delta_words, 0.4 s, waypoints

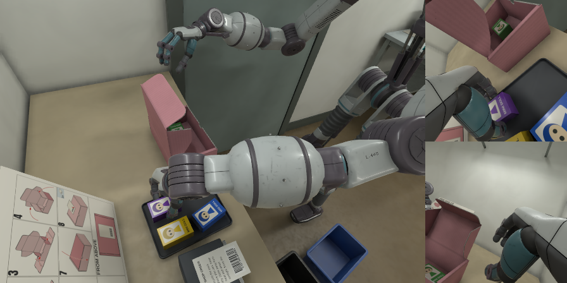R -112 473 784, -36 71 -60, -57 -68 -46, 52, tips 22 22 153, 30 94 154, 5 94 154. L -91 641 321, -15 96 -24, 49 -14 -86, 46, tips 21 -25 153, 30 -91 154, 6 -92 154. Base. Camera 1474, 5 75 66, 100 -7 0

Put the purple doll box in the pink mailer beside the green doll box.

R right 0t500500500i500500500m500501500 L right 2 up 46 near 3 close 15t501491499i500507499m500502500 B500500500
